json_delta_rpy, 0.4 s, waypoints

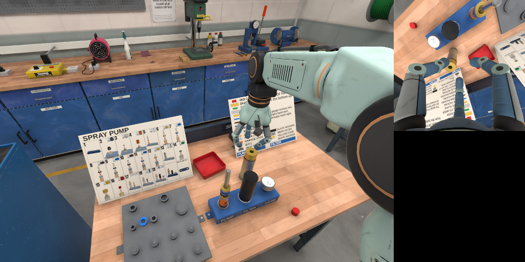R 509 52 272, 2 0 -100, 62 78 1, 47, tips 0 -31 147, 27 16 147, -27 16 147. Base. Camera 63 213 669, 78 2 -62, 3 -100 0

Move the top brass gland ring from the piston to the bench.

{"arm": {"position": {"x": -76.8, "y": 56.6, "z": 5.2}, "rotation": {"roll": 0.1, "pitch": 0.4, "yaw": -0.3}, "grip": 0.25, "thumb": {"thumb_x": 0.0, "thumb_y": 3.4, "thumb_z": -1.6}, "index": {"index_x": -5.1, "index_y": -3.0, "index_z": -0.9}, "middle": {"middle_x": 3.9, "middle_y": -2.5, "middle_z": -1.6}}, "base": {"forward": 0.6, "left": -0.1, "turn_left": 0.0}}
